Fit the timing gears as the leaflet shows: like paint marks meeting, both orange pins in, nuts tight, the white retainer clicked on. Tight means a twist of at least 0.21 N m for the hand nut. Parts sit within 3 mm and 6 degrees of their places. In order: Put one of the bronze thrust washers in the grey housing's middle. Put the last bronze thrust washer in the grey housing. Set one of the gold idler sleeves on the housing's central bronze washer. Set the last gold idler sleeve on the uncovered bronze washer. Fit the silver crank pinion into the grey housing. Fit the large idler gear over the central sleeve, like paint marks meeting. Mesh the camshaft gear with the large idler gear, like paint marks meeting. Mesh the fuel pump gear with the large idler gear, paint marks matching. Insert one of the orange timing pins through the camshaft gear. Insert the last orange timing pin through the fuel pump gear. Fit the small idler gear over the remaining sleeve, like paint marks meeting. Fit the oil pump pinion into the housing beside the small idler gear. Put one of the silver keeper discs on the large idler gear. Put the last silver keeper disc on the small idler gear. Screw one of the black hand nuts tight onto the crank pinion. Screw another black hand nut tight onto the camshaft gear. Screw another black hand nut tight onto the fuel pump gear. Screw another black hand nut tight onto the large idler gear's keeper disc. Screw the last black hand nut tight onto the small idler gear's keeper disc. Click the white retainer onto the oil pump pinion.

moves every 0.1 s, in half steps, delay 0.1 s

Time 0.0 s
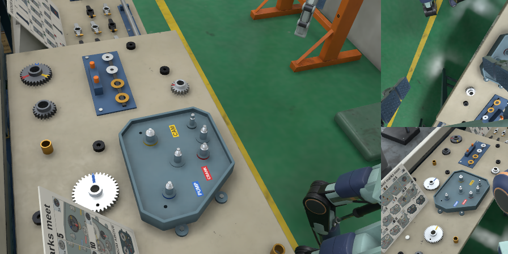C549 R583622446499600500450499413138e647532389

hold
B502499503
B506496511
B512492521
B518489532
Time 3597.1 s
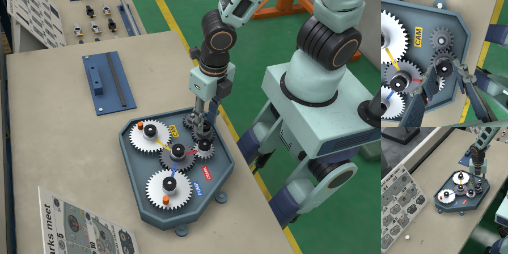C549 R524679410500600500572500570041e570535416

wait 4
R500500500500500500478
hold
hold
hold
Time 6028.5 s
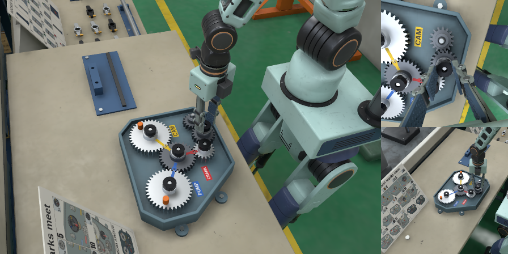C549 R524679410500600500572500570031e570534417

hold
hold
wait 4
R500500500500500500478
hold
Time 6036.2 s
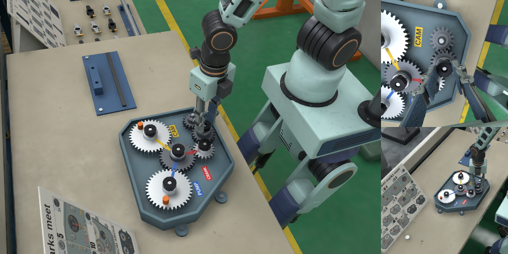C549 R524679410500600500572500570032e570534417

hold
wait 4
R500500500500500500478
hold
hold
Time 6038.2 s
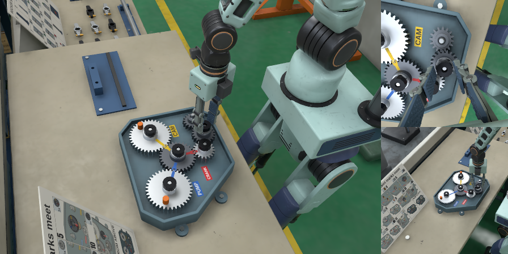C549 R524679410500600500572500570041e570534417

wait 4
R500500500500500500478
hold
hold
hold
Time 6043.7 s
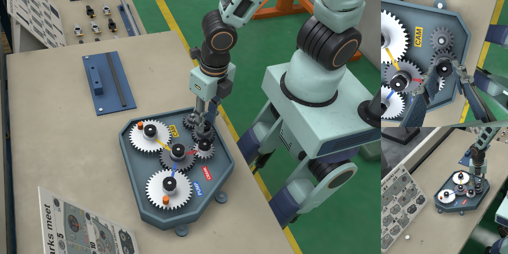C549 R524679410500600500572500570032e570534417

hold
hold
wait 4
R500500500500500500478
hold
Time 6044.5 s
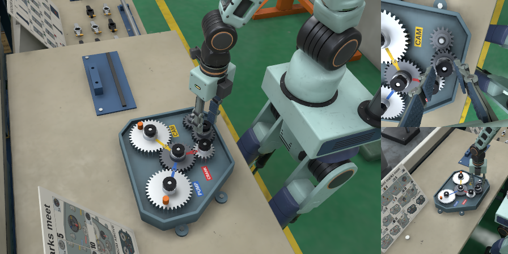C549 R524679410500600500572500570041e570534417

hold
hold
hold
hold
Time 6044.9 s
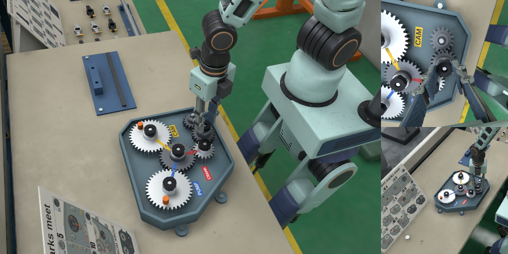C549 R524679410500600500572500570032e570534417

hold
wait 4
R500500500500500500514
R500500500500500500509
hold
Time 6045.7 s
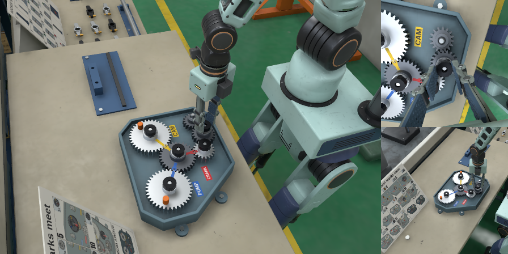C549 R524679410500600500572500570035e570534417

hold
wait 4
R500500500500500500478
hold
hold
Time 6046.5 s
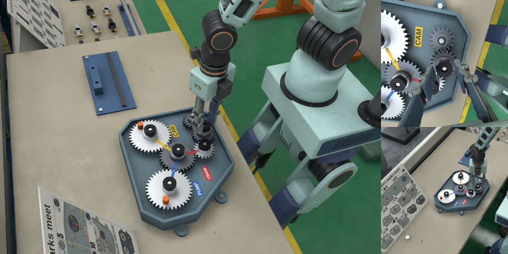C549 R524679410500600500572500570039e570534417

hold
hold
hold
hold
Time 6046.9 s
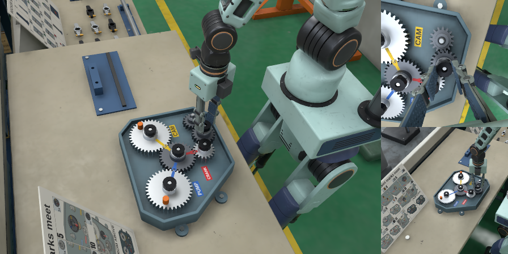C549 R524679410500600500572500570031e570534417

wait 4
R500500500500500500514
R500500500500500500509
hold
hold
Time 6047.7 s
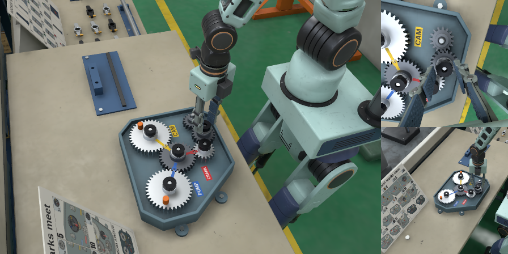C549 R524679410500600500572500570043e570534417

hold
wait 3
R500500500500500500478
hold
hold
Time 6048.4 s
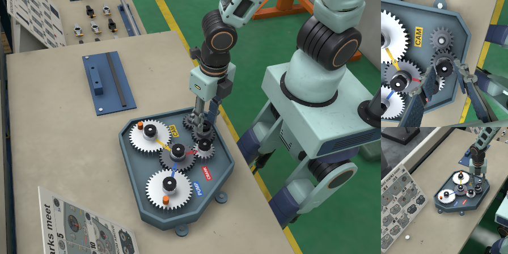C549 R524679410500600500572500570036e570534417

hold
hold
hold
hold
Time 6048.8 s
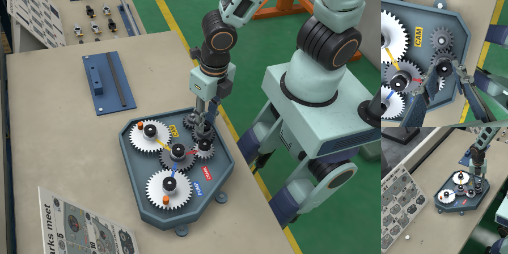C549 R524679410500600500572500570031e570534417

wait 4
R500500500500500500515
R500500500500500500509
hold
hold
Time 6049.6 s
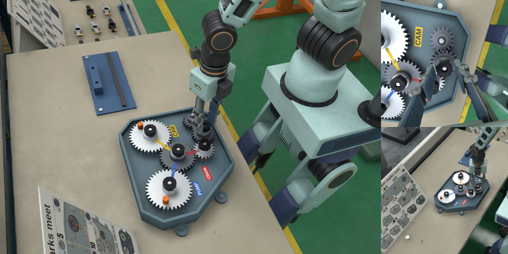C549 R524679410500600500572500570040e570534417

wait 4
R500500500500500500478
hold
hold
hold
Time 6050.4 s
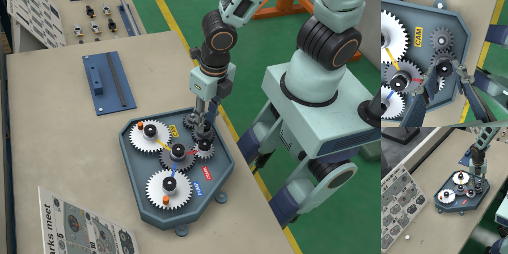C549 R524679410500600500572500570032e570534417

hold
hold
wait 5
R500500500500500500515
R500500500500500500509
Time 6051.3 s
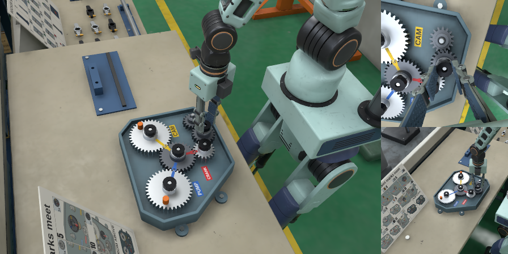C549 R524679410500600500572500570031e570534417

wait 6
R500500500500500500478
hold
hold
hold
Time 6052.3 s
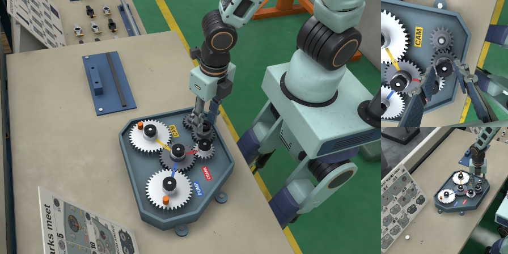C549 R524679410500600500572500570041e570534417

hold
hold
hold
hold
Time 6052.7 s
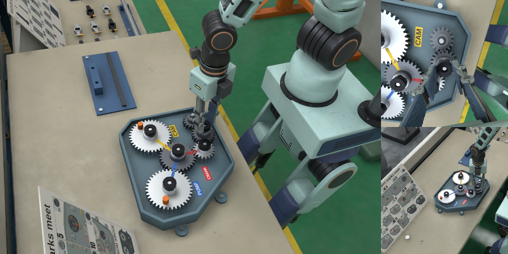C549 R524679410500600500572500570032e570534417

hold
hold
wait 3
R500500500500500500515
R500500500500500500509
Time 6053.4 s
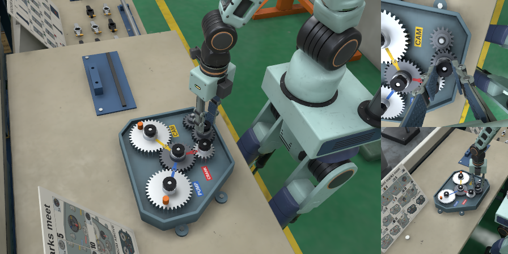C549 R524679410500600500572500570032e570534417

hold
hold
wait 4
R500500500500500500478
hold
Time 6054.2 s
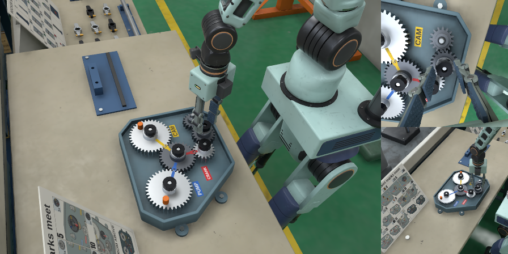C549 R524679410500600500572500570040e570534417

hold
hold
hold
hold
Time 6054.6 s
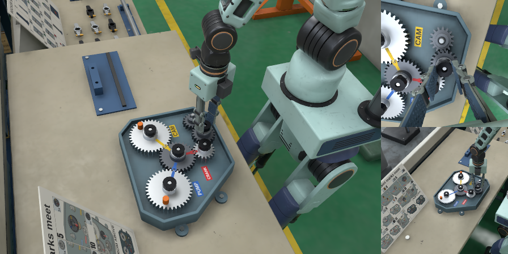C549 R524679410500600500572500570032e570534417

hold
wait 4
R500500500500500500515
R500500500500500500509
hold
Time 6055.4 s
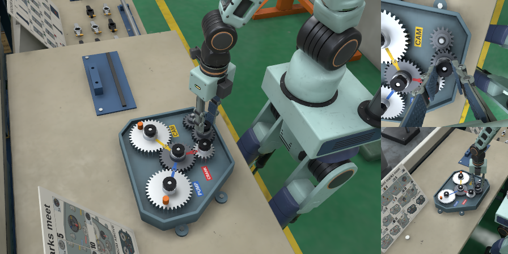C549 R524679410500600500572500570035e570534417

hold
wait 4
R500500500500500500478
hold
hold
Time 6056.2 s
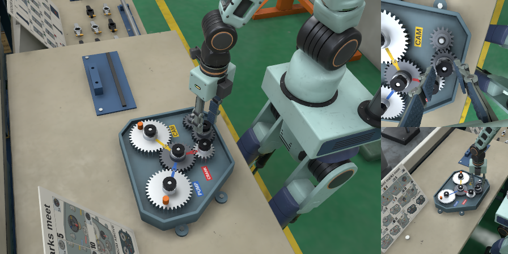C549 R524679410500600500572500570038e570534417

hold
hold
hold
hold
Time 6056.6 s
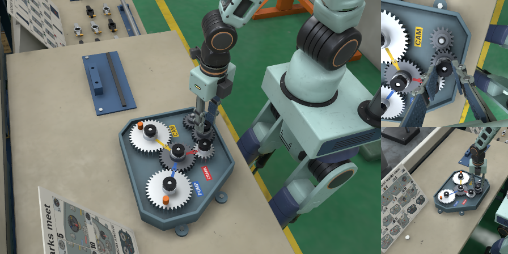C549 R524679410500600500572500570031e570534417

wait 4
R500500500500500500514
R500500500500500500509
hold
hold
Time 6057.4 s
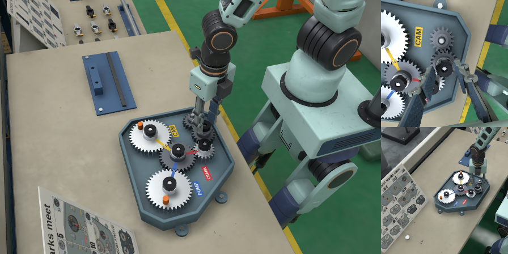C549 R524679410500600500572500570040e570534417

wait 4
R500500500500500500478
hold
hold
hold
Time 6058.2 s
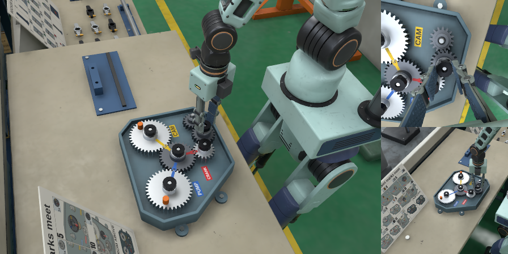C549 R524679410500600500572500570032e570534417

hold
hold
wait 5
R500500500500500500515
R500500500500500500509
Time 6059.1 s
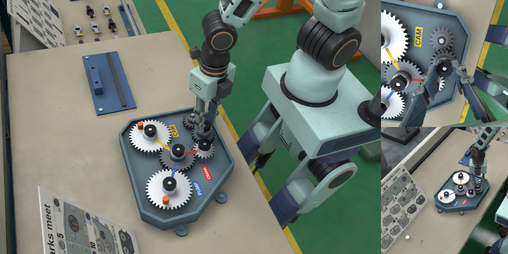C549 R524679410500600500572500570031e570534417

hold
hold
hold
hold
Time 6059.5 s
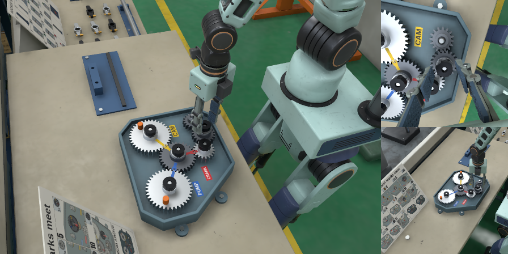C549 R524679410500600500572500570046e570534417

hold
hold
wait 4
R500500500500500500478
hold
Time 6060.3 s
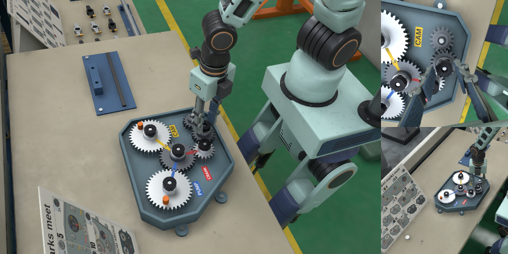C549 R524679410500600500572500570040e570534417

hold
hold
hold
hold
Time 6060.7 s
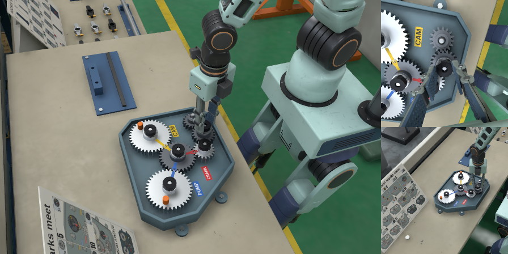C549 R524679410500600500572500570032e570534417

hold
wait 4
R500500500500500500514
R500500500500500500509
hold
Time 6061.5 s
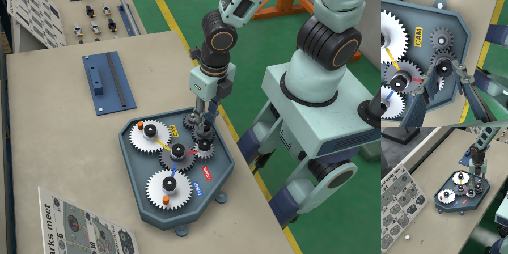C549 R524679410500600500572500570035e570534417

hold
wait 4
R500500500500500500478
hold
hold
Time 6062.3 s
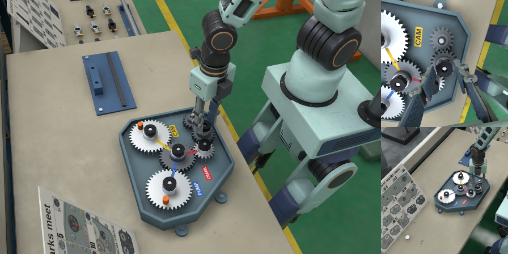C549 R524679410500600500572500570036e570534417

hold
hold
hold
hold
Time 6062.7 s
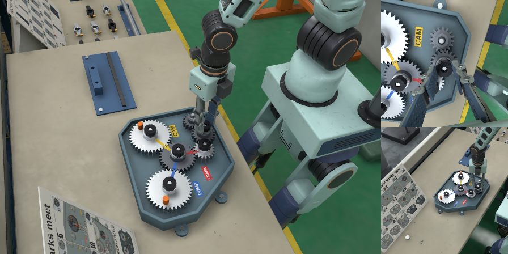C549 R524679410500600500572500570031e570534417

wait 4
R500500500500500500515
R500500500500500500509
hold
hold
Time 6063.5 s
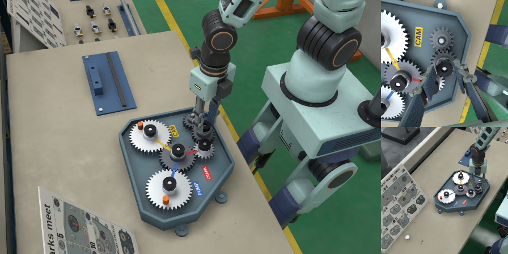C549 R524679410500600500572500570041e570534417

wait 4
R500500500500500500478
hold
hold
hold
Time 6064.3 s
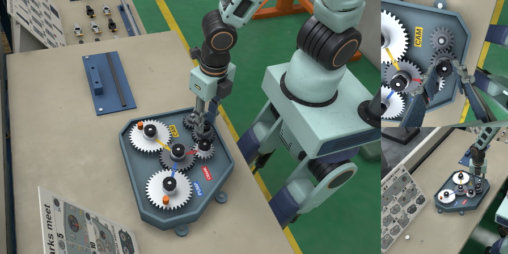C549 R524679410500600500572500570032e570534417

hold
hold
hold
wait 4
R500500500500500500514
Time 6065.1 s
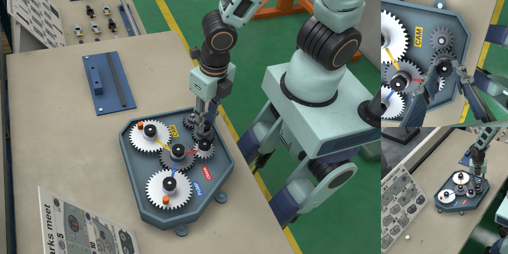C549 R524679410500600500572500570031e570534417

R500500500500500500509
hold
hold
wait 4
R500500500500500500478
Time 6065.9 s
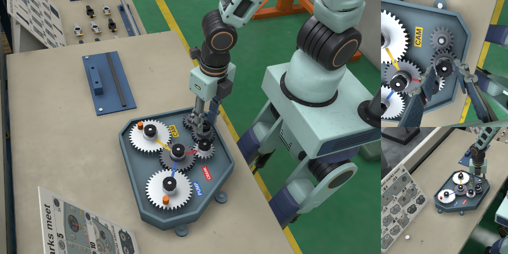C549 R524679410500600500572500570041e570534417

hold
hold
hold
hold
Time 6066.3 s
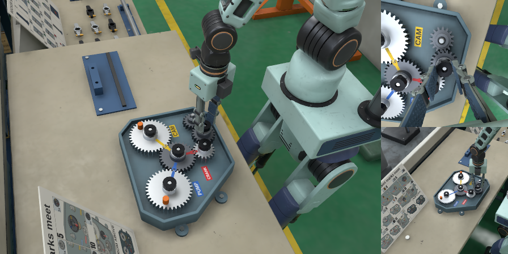C549 R524679410500600500572500570032e570534417

hold
hold
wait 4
R500500500500500500514
R500500500500500500509
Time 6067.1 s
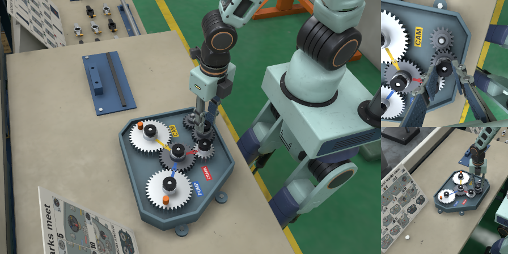C549 R524679410500600500572500570031e570534417

hold
hold
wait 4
R500500500500500500478
hold
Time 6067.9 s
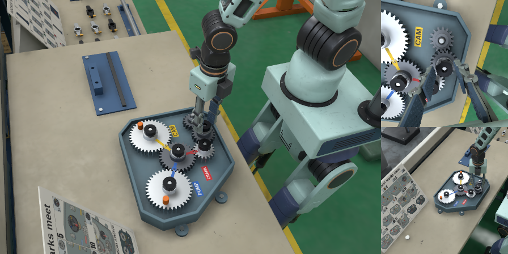C549 R524679410500600500572500570041e570534417

hold
hold
hold
hold
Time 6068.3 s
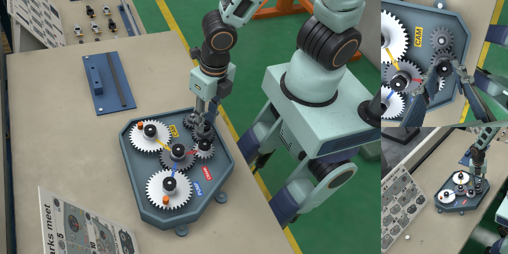C549 R524679410500600500572500570032e570534417

hold
hold
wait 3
R500500500500500500515
R500500500500500500509
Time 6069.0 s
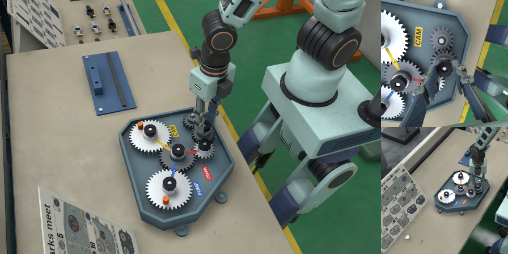C549 R524679410500600500572500570032e570534417

hold
hold
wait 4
R500500500500500500478
hold
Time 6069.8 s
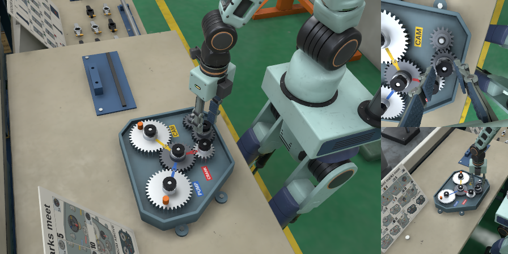C549 R524679410500600500572500570040e570534417

hold
hold
hold
hold
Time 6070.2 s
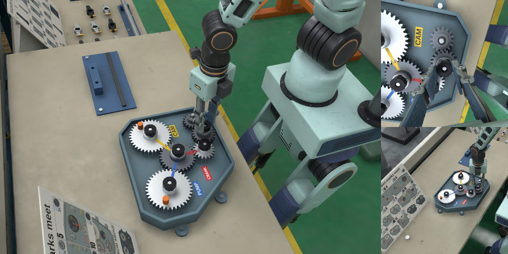C549 R524679410500600500572500570031e570534417

hold
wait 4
R500500500500500500514
R500500500500500500509
hold
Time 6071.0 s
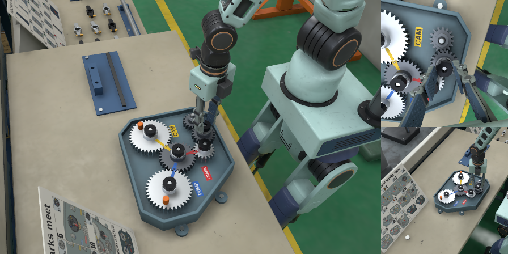C549 R524679410500600500572500570039e570534417

hold
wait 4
R500500500500500500478
hold
hold
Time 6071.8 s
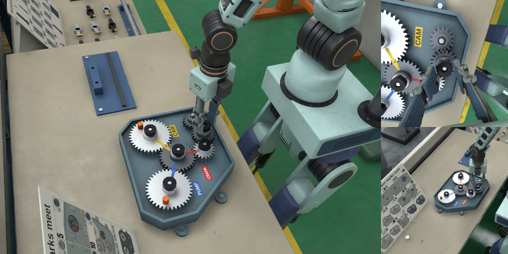C549 R524679410500600500572500570033e570534417

hold
hold
hold
hold
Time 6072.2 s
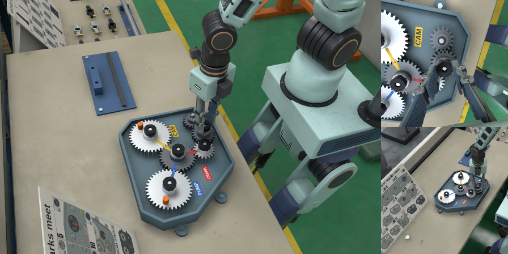C549 R524679410500600500572500570031e570534417

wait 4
R500500500500500500515
R500500500500500500509
hold
hold
hold
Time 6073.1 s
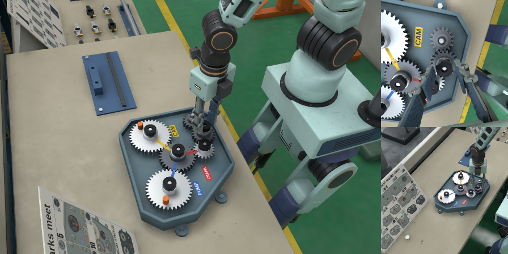C549 R524679410500600500572500570040e570534417

hold
hold
hold
R500500500500500500478
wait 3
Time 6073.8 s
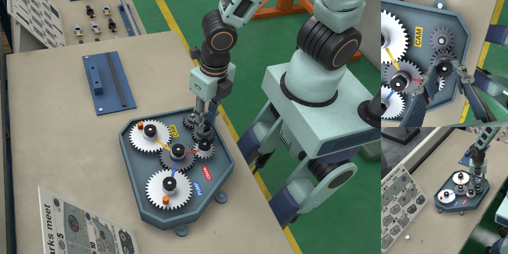C549 R524679410500600500572500570032e570534417

hold
hold
hold
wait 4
R500500500500500500514
